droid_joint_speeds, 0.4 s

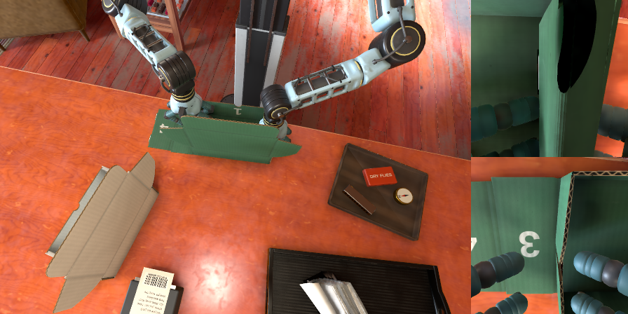R joints 42 31 -56 97 51 -97 -45, 458 -131 69, 1 2 -100, -10 99 2, 34, tips 18 -25 109, 19 25 110, -19 25 109, -19 -25 110. L joints 58 31 -89 90 60 -81 -20, 435 127 -3, -1 10 -99, -11 99 10, 3, tips 19 7 107, 19 -12 107, -19 -13 106, -19 7 106. Torso joints 850. Base. Camera 826 76 744, -38 -7 -92, -22 98 2

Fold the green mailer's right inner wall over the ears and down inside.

[-0.21, 0.47, 0.25, -0.11, 0.27, 0.33, -0.53, 0.71, 0.000, 0.000, 0.000, 0.000, 0.000, 0.000, 0.000, 0.000, 0.000, 0.000, 0.003, 0.001, 0.00, 0.00, 0.00, 0.00, 0.00, 0.00, 0.00, 1.00, 0.000, 0.000, 0.000, 0.000, 0.000, 0.000, 0.000, 0.000, 0.000, 0.000, 0.000, 0.000, -0.001, 0.000, 0.000, 0.000]
